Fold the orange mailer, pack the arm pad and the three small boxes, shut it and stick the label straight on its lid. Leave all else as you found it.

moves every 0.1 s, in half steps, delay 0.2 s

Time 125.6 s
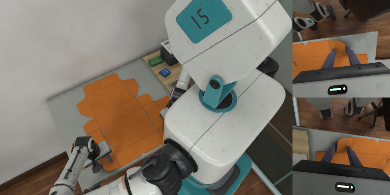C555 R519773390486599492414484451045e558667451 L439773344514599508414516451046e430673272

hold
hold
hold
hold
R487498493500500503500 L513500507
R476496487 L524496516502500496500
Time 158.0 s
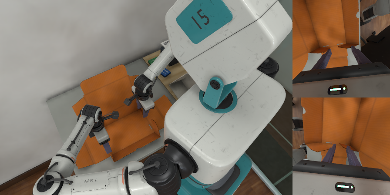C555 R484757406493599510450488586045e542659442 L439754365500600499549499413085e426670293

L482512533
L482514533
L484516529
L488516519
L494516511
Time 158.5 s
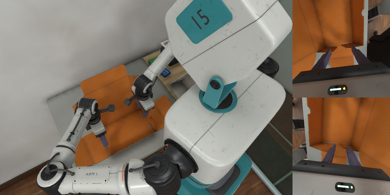C555 R484757406493599510450488586045e542659442 L435755373500600499549499413085e426672301

hold
hold
R511484500499488496493
R523460504499474496479
R531468512499458496500
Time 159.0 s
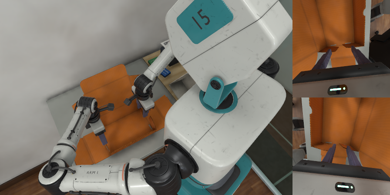C555 R485755406494599510446488584045e542658443 L434755374499600500549500413085e426672301

R541490514502446496467
R546502514502440496500e538478522
R550506516503438494489 L501516499497502497488
R555510517506438495500 L503518497
R560514517509438495500 L503522497497500497477
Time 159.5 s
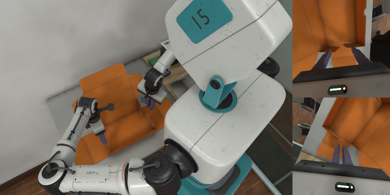C555 R497751409492599509412489547000e552652449 L434755374499600501548502413085e426672301

R570522519513440493500 L503526497
R580528521517440492500 L503526497497502497475
R584532520519442493500e535508514 L503524497
R586534521521442494500e552538520 L503522497
R587534522521442494500e570558519 Le501504507
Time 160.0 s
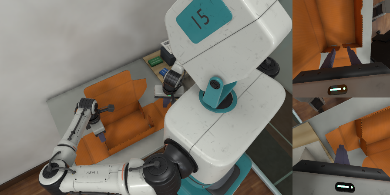C555 R517757415490598517401492488000e563651453 L434757374499600501548501412049e427673301

R577530521519446493500e576558514
R546518511511468495500e548534507
hold
R499502501501498499500
hold
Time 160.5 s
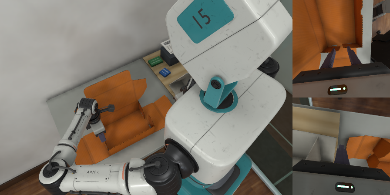C555 R533763418486596526412500452000e577662457 L434757374499600501548501412049e426672301

hold
R493542498497500503500e523548498
R489576497496500507500e537586490
R489558497e517562489
R483516494e495522494
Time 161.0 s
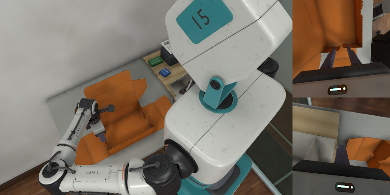C555 R532772418484596524413497452000e581671456 L434757374499600501548501412049e426672301

R480486491
R482470492
R476462489
R471460486
R464460482496498498500
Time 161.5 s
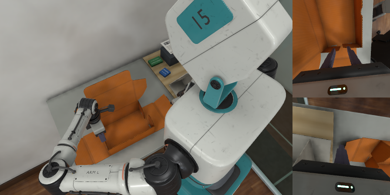C555 R528768415483596524413497452000e577672455 L434757374499600501548501412049e426672301

R455464479493498498500
R434470468484498504500
R422476461477496511525
R440476471483496508500
R465474483491498503540
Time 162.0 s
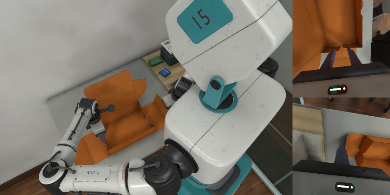C555 R514759408480597513414489451000e570667455 L434757374499600501548501412049e426672301

R469478488496498507540
R464488485497498514540
R462498486494496520531
R466506488489494527509
R472514491486494529500
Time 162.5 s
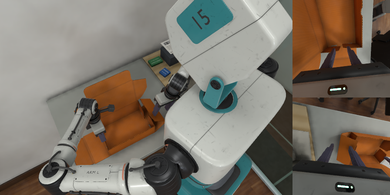C555 R504754403471595506417477449074e569667455 L434757374499600501548501412049e426672301

R471518489485494528477 L502522496496500498495
R455510479490496518500e502520496
R443502471498498504489e444510487 L503524494499500499489
R450506473506502492500e416504480 L503524494
R472516482510506482497e413500475 L503520494
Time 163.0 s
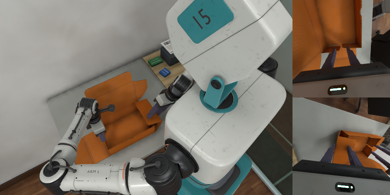C555 R493756398453588496425458449045e572673454 L434758374499600501548501412037e427673301

R489522491512506475500e423498474 L502520493
R496526496512504475497
R499528499511504479500
R501528499509504483490
R504528502510504482500
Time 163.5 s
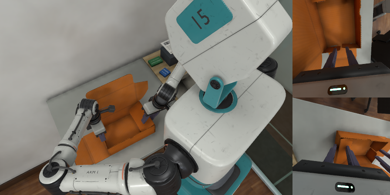C555 R489761395471595507417478449040e552673447 L434759374499600501548501412037e426673301

R501528499509504480490
R504524502509504480490
R504522502509504483490
R508526503505502490490
R508528503500500497491
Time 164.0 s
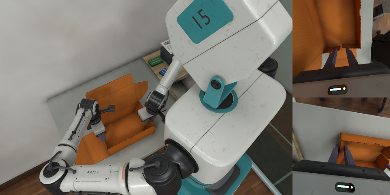C555 R491765396489598518412499452019e542674440 L434758374499600501548502412037e427673301

R506526503499500499492
R504520502499500499493
hold
hold
hold
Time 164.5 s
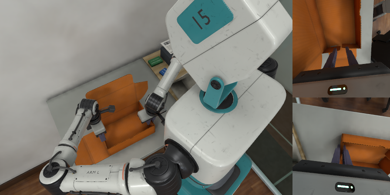C555 R492767396489598519412500452009e542675439 L434759374499600501548502412037e427673301

R500514500
hold
hold
hold
hold
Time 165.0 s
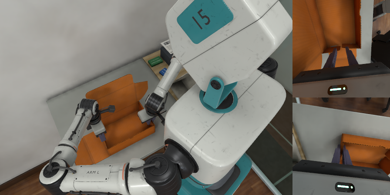C555 R492767396490598519412500452009e542675439 L434759374499600501548502412037e427673301

hold
L510478505502524493500
L519440518506550489495
L537444539513560490500
L556476551517562492486e501494521
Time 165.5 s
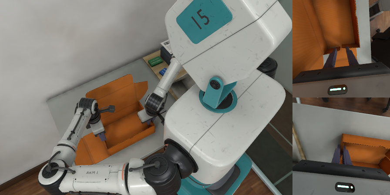C555 R492767396490598519412500452009e542675439 L437752376503600503531502405038e426671300

L565496554519564493500e503502530
L566500556517564495491e505506531
L568500554517562495500
L566500556520562495493
L568500554520562495500
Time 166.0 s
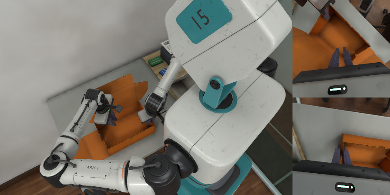C555 R492767396490598519412500452009e542675439 L454749390514598514472518406017e427671309

L569500553517562495496
L569500553517562495500
L568504552517560495495
L572520550516546496500e527520555
L572534547511532498500e531524553
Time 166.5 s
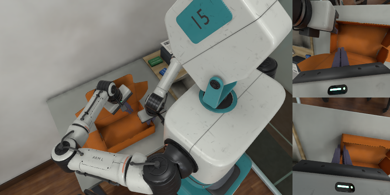C555 R492767396490598519412500452009e542675439 L473749405529594518426534442000e432676322

L543536528504516499500e523520533
L511530509501504499500
R500516500 L496526498
R500520500497500500504 L493526496
R500522500 L490536495
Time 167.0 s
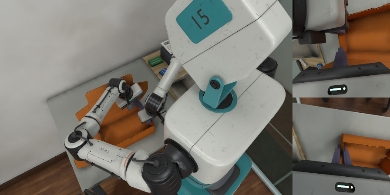C555 R492767396490598519412500452009e542675439 L484756412533592518419538456000e437681330

R500524500 L489542494
R498516504500500500496 L489544494
R498504504500500500504
R498500504
R498498504
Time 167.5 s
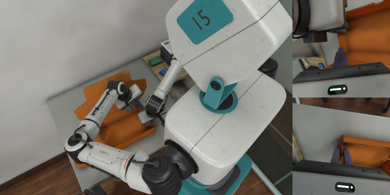C555 R493770396490598519412500452013e542676439 L483756412535591520419541457000e437682328

hold
L490538495
R497498503 L494512497
L499488499
R499498501 L503482500
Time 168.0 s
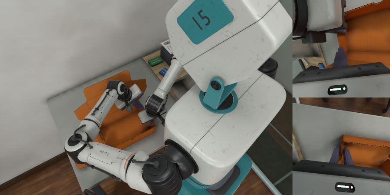C555 R493770396490598518412500452017e542676439 L483756412535592519419539457000e437682329

hold
hold
L497500500
hold
hold
R501500499
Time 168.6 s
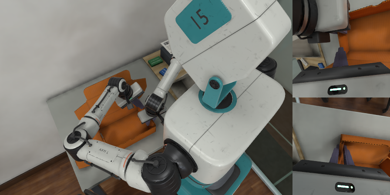C555 R492769396490598518412500452017e542676439 L483754412533593518419538456000e436680329

R503500497
hold
hold
hold
R504498502502500496491 L501504501
R508496503504500493500 L503506500500498500500
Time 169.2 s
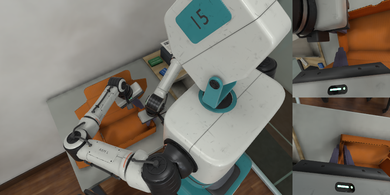C555 R493769396490598518412500452017e542676439 L483754412533593518419538455000e436680329

R506496503503500494500 L503504500
L500504500
R499504501 L500512500
R500510503 L500522500
R501512501 L499526499
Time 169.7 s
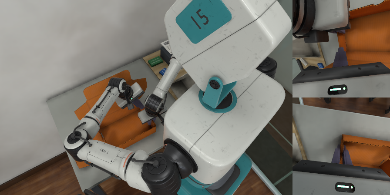C555 R494769397493598519412503452009e541675439 L484755412533593518419538455000e437681329

R500512500 L496528496
R500518500 L495536494
R500522500 L493542496e504512499
R500522500502500496500 L493544496e504508502
hold
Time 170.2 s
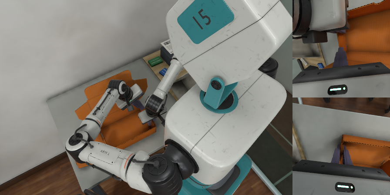C555 R494770397492598520412502452010e542676439 L484756412535592520420540456000e437682329

hold
hold
hold
hold
hold
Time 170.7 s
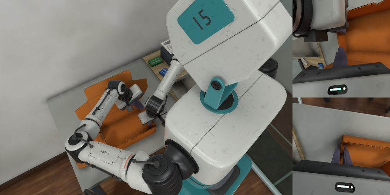C555 R494771397492598520412503452010e542677438 L484757412535592520420540456000e437682329

L495542494
hold
hold
hold
hold
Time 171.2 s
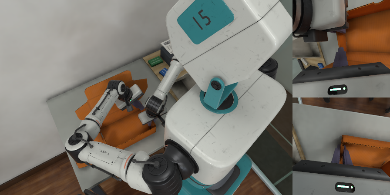C555 R494771397492598520412503452010e542677438 L484757412535592519420540456000e437682329

L495540494497498506500
hold
hold
hold
hold
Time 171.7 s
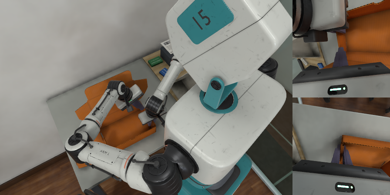C555 R494771397492598520412503452010e542677438 L484757412535592520420540456000e437682329

hold
R500514500502500496497 L495542494
R500516500 L495544494
R500520500 L495548494
R500526500 L495550494
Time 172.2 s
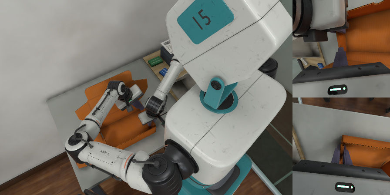C555 R494771397492598520413502452010e542677438 L484757412535592520420540456000e437682329

R501528501500500494500
L495550494
R501524501
hold
hold
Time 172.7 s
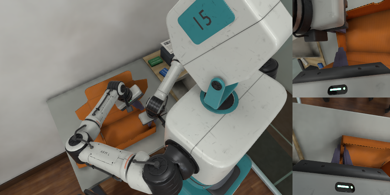C555 R494772397491598520413502452010e542677438 L484757412535591520420541456000e437682329

hold
hold
hold
R500508500499500499510
R499494499497500503515 L495546494
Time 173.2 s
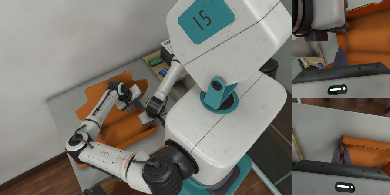C555 R494772397491598520413502452009e542677438 L484757412535591520420541456000e437682329

R499486499 L496530496496500507500
R499480499 L497512494
R499480499 L500492497
R499490501 L504474499
R500496500 L504474502
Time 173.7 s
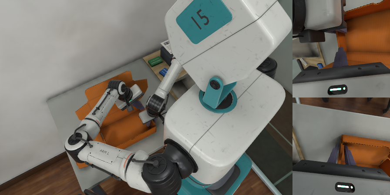C555 R493769396490598519413500451024e543676440 L483757412534592518419538455000e437682329

hold
hold
hold
R500502500
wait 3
R500502500500500500482 L467492474500500506500
L431482444501500513500
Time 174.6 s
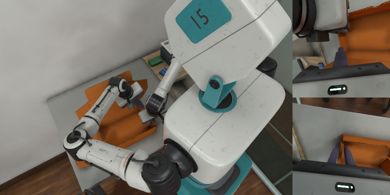C555 R493768396490598519413500452024e543675440 L484753412533593518419538455000e436680329

L414484432501498516500e463470428
L414494429499498517500e468470428
L414498429498500518500e475476427
L414500429498500518500e481478427
L414502429499498517500e487478427
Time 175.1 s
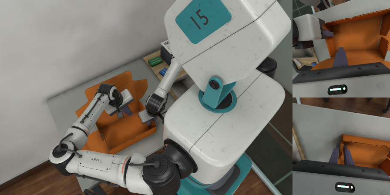C555 R493769396490598518413500451010e543675440 L464750396520596519415527454000e428673310

L414504429498500516500
L409512426493500513500
L405522425488500508500
L403530423486500505500
L400534423484500504500
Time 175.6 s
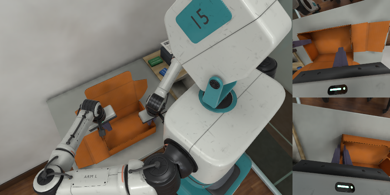C555 R493769396490598518413500451009e543675440 L440752376506599516413513453000e426669291

L400534423484498501500e502494473
L400534423484498501500e500494486
L399534425484500504500
L406540429486500502500
L435562448490500498500
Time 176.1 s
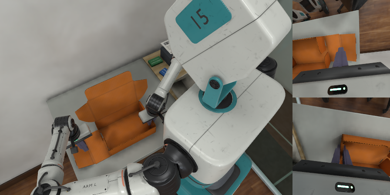C555 R493769396490598518413500452009e543675440 L412761354505600502413505452000e426668284

L467578474496500496500
L493554493
L511516506
L517486509
L517472509
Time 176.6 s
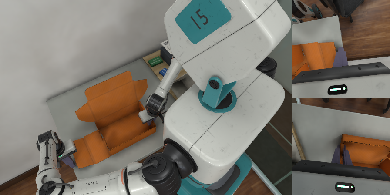C555 R493769396490598518413500451009e543675440 L400775345507600496413504451000e427674288

L519462512
L526458516
L535460519501500501500e496476493
R500500500 L542462524506500500500
L563466534517500495500
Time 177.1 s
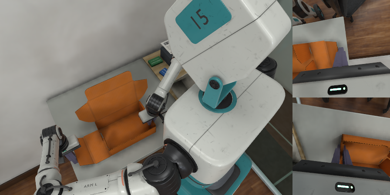C555 R493769396490598519412500452009e543675440 L406766348505600496413503452000e426669285

L578470542527500491525
L559472530524500494500
L531474518516500499540
L526480516516500499540
L532486519520502495540
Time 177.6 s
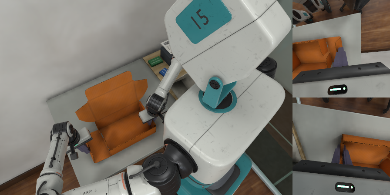C555 R494769396490598519413500451009e543675440 L421757356508599513413513453005e428667276

L532496519524504488536
L529506519525506480516
L525514518522506474500
L524516516516506474477
R500500500 L542508524509504483500
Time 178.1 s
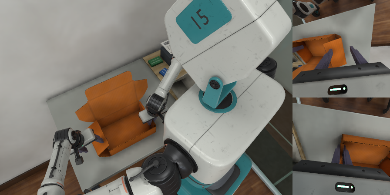C555 R494769396490598518413500451009e543675440 L429755362519593533414532460073e430668270

L557502531502500496471
L547508524495498510500e492496521
L531518512490496518500e492498524
L515522505487494524500e492500527
L506524500487494524495
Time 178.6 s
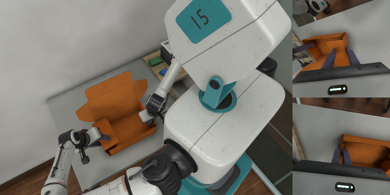C555 R494769396490598518413500451009e543675440 L440757368524590536415537462044e429670274

L500524497488496519500
L499528499491496517490
L497528497490496518500
L499528496488496517490
L495524494490496518500
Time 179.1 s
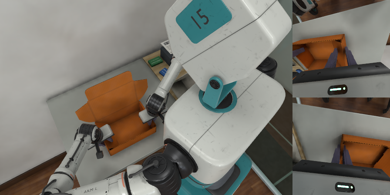C555 R494769396490598519413500451009e543675440 L441763368504596526412516455029e427672282

L495524494491496517490
L493528493493498510490
L493528493496500501491
L495524494499500499491
hold
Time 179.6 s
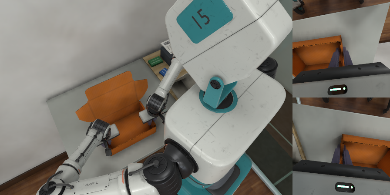C555 R494769396490598519413500452009e543675440 L440766367489598519412499452013e427674287

hold
hold
hold
hold
hold
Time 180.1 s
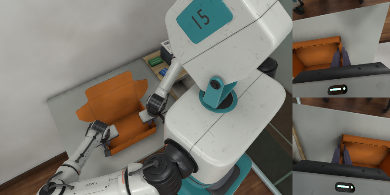C555 R494769396490598519413500452009e543675440 L439767367490598519412500452008e427674286

hold
R500506500500500500523
hold
R499470501496500501500
R491428503493500501514
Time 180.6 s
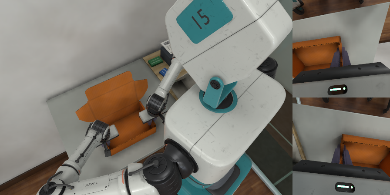C555 R494769396490598519413500452009e543675440 L439767367489598519412500452008e427674286

R469416502490498504500
R448432494487498507490
R423460488486500508500
R403486481484498509493
R396496480484498512500
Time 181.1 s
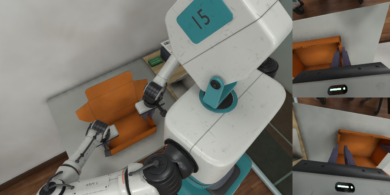C555 R486752395485598509413492451022e543667442 L439767367489598519412500452008e427674286

R396496480483498514494
R395494478483498514500
R393494480483498514492 L500518497
R395496478483498514500
R397500478484500512500
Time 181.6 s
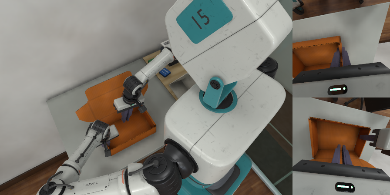C555 R457750389475597493416475452000e534671434 L439767367489598519412500452008e427674286

R403518473488500511500
R416534472493500507500
R451536483 L499518496496498501500
R485530495500500503500 L499520496494498505500
R498528504 L499524496494498505500
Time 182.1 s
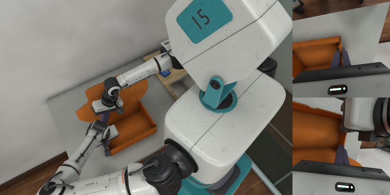C555 R432753382468593482418463455000e524677417 L439767367489598519412500452008e427674287

R501526504 L499530496
R504530504 L500538497
R504536504 L500544497
R503538503 L499546496496498501504
R503540503 L499546496
